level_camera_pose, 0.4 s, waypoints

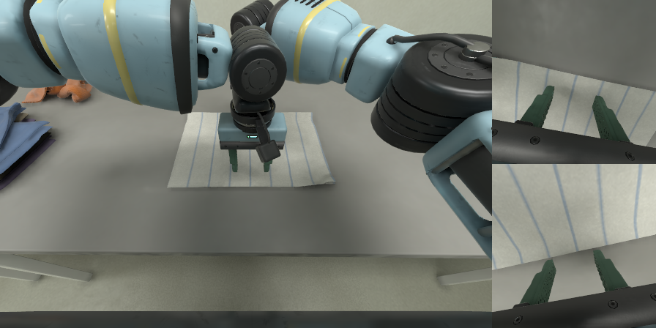R 16 314 481, 0 97 26, -100 0 1, 56. L 10 314 246, 0 100 0, -100 0 0, 57. Base. Head 0 52. Camera 372, 0 78 62, 100 0 0
R504579370500597526400500501056 L503578311500600500400500500057 B500500500 E500500

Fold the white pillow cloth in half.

R503589370 L502589311
